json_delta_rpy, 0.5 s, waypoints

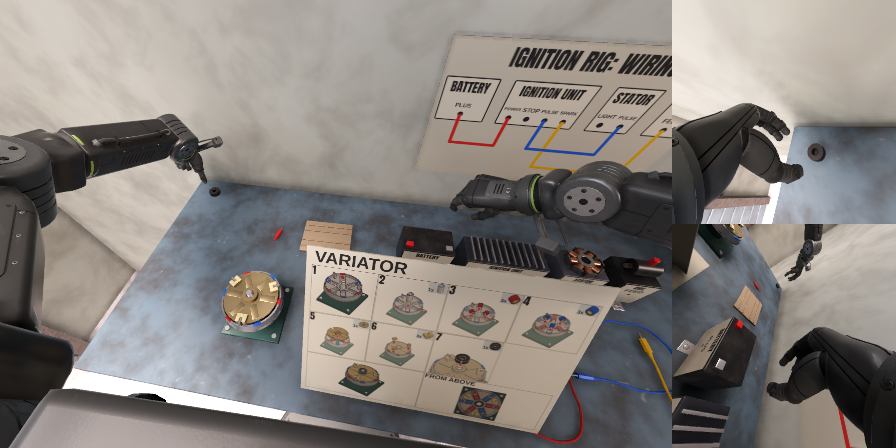R 512 -208 182, 38 0 -92, 32 94 13, 16, tips 13 19 104, 13 59 106, 5 36 62, -9 34 55, -18 33 50. L 653 453 93, 0 -1 -100, -76 -65 0, 43, tips 12 -11 104, 20 -67 106, 5 -68 105, -8 -34 55, -18 -33 50. Base. Camera 129 9 590, 62 7 -78, 12 -99 0

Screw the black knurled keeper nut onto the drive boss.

{"right": {"position": {"x": -0.2, "y": -0.2, "z": -0.1}, "grip": 0.21, "thumb": {"thumb_x": 0.2, "thumb_y": -0.1, "thumb_z": 0.0}, "index": {"index_x": 0.0, "index_y": -0.6, "index_z": 0.0}, "little": {"little_x": 0.4, "little_y": 0.5, "little_z": -0.3}}, "left": {"position": {"x": 15.1, "y": -0.6, "z": -60.0}, "rotation": {"roll": 0.3, "pitch": 0.1, "yaw": 17.3}, "thumb": {"thumb_x": 0.1, "thumb_y": 0.3, "thumb_z": 0.0}, "index": {"index_x": 0.0, "index_y": 0.2, "index_z": 0.0}, "middle": {"middle_x": 0.0, "middle_y": 0.1, "middle_z": 0.0}, "ring": {"ring_x": 0.0, "ring_y": 0.0, "ring_z": -0.2}, "little": {"little_x": 0.2, "little_y": 0.0, "little_z": 0.1}}, "base": {"forward": -0.1, "left": -0.1, "turn_left": 0.0}}
